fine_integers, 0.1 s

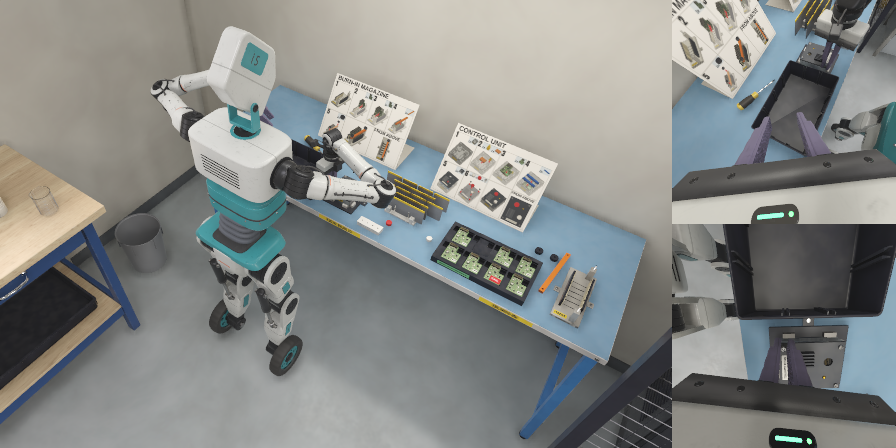R 360 -158 58, 0 -1 -100, 99 -15 0, 12. L 366 159 251, 33 -47 -82, -82 -57 0, 48. Base. Camera -896 -994 1505, 57 36 -74, 57 -82 4
36028,-15779,5802,23764,20502,-80,1184,36575,15896,25091,24439,-12688,7722,4781,0,0,0

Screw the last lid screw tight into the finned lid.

35810,-15782,5806,20478,23775,-72,1187,36573,15886,25087,24437,-12691,7724,4781,1,2,1
